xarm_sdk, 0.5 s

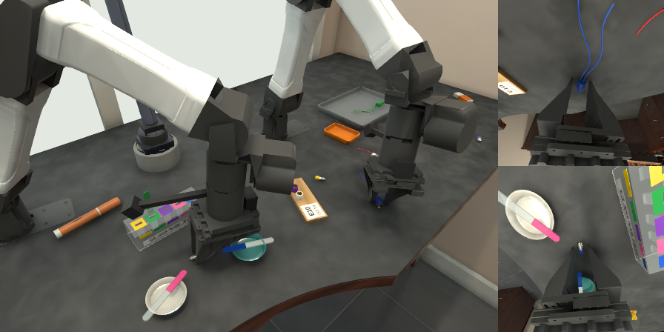R 306 -43 13, -1 -9 -100, -99 17 0, 23. L 381 319 13, 19 -18 -97, 66 75 -1, 28. Camera 623 -146 447, -66 43 -61, 54 84 0
right.set_servo_cartesian([306.2, -43.0, 13.4, -179.9, -5.1, -99.9])
right.set_gripper_position(258)
left.set_servo_cartesian([381.3, 319.2, 13.3, -179.6, 15.0, 138.9])
left.set_gripper_position(317)

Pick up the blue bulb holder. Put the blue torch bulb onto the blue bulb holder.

right.set_servo_cartesian([306.2, -43.1, 12.8, -180.0, -5.1, -99.6])
right.set_gripper_position(72)
left.set_servo_cartesian([382.4, 320.0, 13.2, -180.0, 15.1, 138.8])
left.set_gripper_position(34)
